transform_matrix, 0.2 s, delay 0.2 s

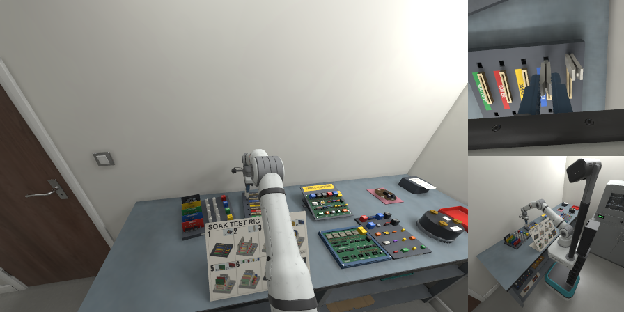R 749 -63 121, 1 0 -100, 100 -9 1, 13. Base. Camera 13 136 791, 86 -13 -49, -15 -99 0
matrix: 0.092 0.996 0.008 0.749 0.996 -0.092 -0.001 -0.063 0.000 0.008 -1.000 0.121; gripper: 0.013
base: 0.000 0.000 0.000

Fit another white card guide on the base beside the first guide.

matrix: 0.091 0.996 0.000 0.749 0.996 -0.091 0.009 -0.061 0.009 -0.001 -1.000 0.114; gripper: 0.000
